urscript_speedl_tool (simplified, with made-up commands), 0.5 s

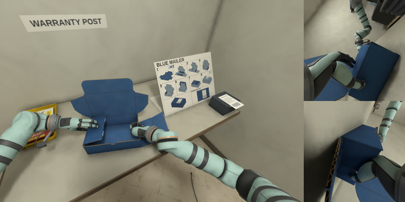R -55 473 389, -16 43 89, -99 -7 -14, 0, tips 11 32 104, 21 41 105, 3 43 104. L -254 446 347, 53 76 38, -83 55 7, 54, tips 13 -7 104, 18 -76 105, 3 -72 105. Base. Head -10 30. Camera 519, 2 64 77, 100 -3 0

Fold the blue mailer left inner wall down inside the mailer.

right: speedl(in_tool([0.000, 0.000, 0.000, 0.00, 0.00, 0.00]), a=5)
right: rq_move(255)
right: set_thumb([0.000, 0.000, 0.000])
right: set_index([0.000, 0.000, 0.000])
right: set_middle([0.000, 0.000, 0.000])
left: speedl(in_tool([0.007, 0.024, 0.036, -0.64, -0.19, 0.08]), a=5)
left: rq_move(130)
left: set_thumb([0.000, -0.009, 0.000])
left: set_index([0.000, -0.001, 0.000])
left: set_middle([0.000, 0.013, 0.000])
set_base([0.000, 0.000, 0.000])
set_head([0.00, 0.00])
